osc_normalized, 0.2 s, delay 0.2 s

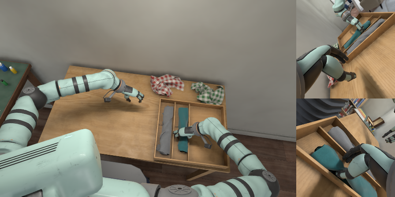R 360 -304 30, -1 0 -100, 1 100 0, 35, tips 12 16 105, 18 63 105, 3 63 105. L 486 -40 126, 1 -13 -99, -9 99 -13, 40, tips 12 -13 105, 17 -65 105, 3 -66 105. Base. Camera 52 -138 985, 47 3 -88, 14 -99 3

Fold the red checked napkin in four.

[-0.009, 0.005, 0.057, 0.000, 0.000, 0.000, 0.06, 0.000, 0.000, 0.000, 0.000, 0.000, 0.000, 0.000, 0.013, 0.000, 0.000, 0.000, 0.000, 0.000, 0.000, 0.000, 0.02, 0.000, 0.000, 0.000, 0.000, 0.000, 0.000, 0.000, 0.000, 0.000, 0.000, 0.000, 0.000]
